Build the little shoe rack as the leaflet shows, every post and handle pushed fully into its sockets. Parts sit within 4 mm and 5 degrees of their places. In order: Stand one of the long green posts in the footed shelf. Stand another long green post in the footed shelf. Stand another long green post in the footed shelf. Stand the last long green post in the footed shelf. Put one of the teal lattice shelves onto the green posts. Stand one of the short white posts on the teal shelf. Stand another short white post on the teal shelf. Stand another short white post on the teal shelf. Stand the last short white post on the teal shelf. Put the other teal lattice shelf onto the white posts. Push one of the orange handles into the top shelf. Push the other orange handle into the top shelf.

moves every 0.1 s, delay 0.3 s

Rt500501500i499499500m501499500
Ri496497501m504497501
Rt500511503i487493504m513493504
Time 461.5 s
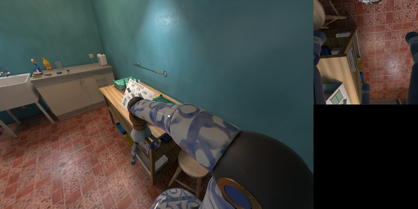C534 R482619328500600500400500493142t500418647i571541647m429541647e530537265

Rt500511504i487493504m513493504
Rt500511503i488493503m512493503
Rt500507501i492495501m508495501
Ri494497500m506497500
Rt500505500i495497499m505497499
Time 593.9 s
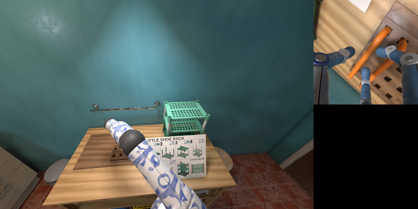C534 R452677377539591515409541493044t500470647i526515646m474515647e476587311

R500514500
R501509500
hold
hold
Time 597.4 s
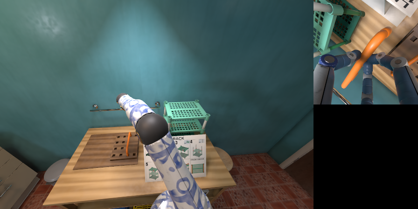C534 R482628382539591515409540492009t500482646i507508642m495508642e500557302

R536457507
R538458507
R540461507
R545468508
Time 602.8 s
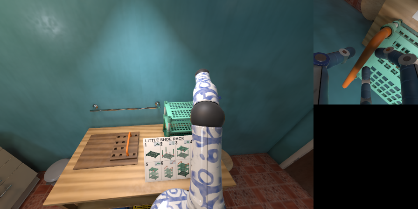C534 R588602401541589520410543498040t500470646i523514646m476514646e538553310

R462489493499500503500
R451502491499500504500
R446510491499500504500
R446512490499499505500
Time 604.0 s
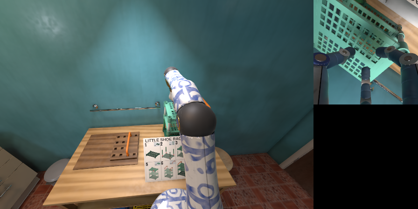C534 R532603391529594519405530496042t500470646i525515646m475514646e523547299

R449519491499499505500
R452524492499500505500
R455530492499500505500
R456533492499499505500
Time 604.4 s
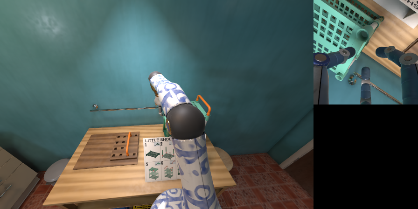C534 R509610387523596517403524495042t500470646i525515646m475514646e516548298

R457534492499499504500
R457534493499500504500
R457535493499500505500
R457535492499499505500
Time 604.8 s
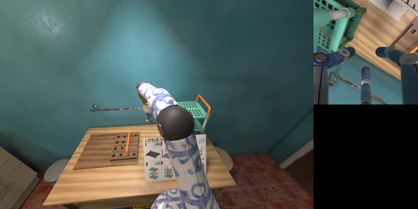C534 R489624384517597516402518494042t500470646i525515646m475514646e510551300

R458534492499499505500
R458534492500499505500
R459536493500499504500
R460538493499499504500
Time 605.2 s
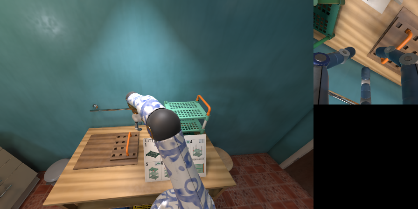C534 R470640381511598514401512493042t500470646i525515646m475514646e502556304

R462541494499500505500
R466542494499500505500e479521507
R469542494500499504500e480523507
R473540496500499504500e484522508
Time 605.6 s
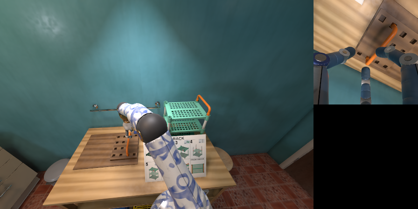C534 R453656378505599513400506493042t500470646i525515646m475514646e494565308

R482533497
R489522499500500503500
R495511499
hold
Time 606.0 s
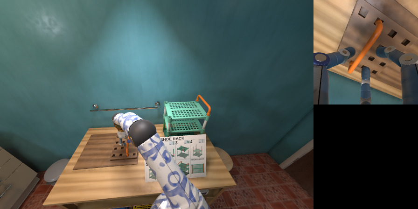C534 R442673376501599512400502492042t500470646i525515646m475514646e486574311

hold
R501508501
R502518501
R501522501
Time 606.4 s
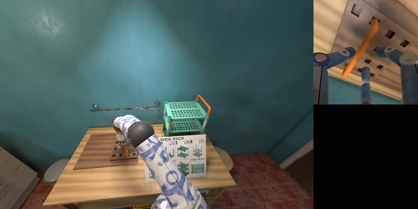C534 R440676376499599512400500492042t500470646i525515646m475514646e485576312

R500519500
R500511500
hold
R501500500
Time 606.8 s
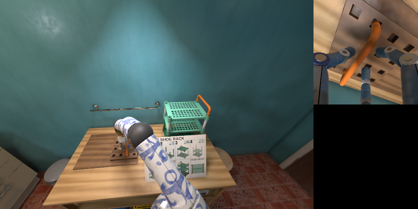C534 R440684376499599512400500492042t500470646i525515646m475514646e484580314

hold
Rt500502500i498499500m502499500
Rt500508500i493496500m507496500
Rt500511500i490494500m510494500
Rt500511500i490494500m510494500
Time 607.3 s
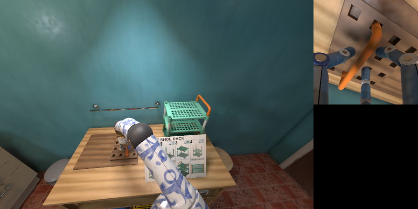C534 R440685376499599512400500492042t500470646i525515646m475514646e484580314

Rt500504500i498498500m502499500
Rt500506497i492495496m507496496
Rt500513492i483490489m516490489
Rt500520488i476485482m524485483
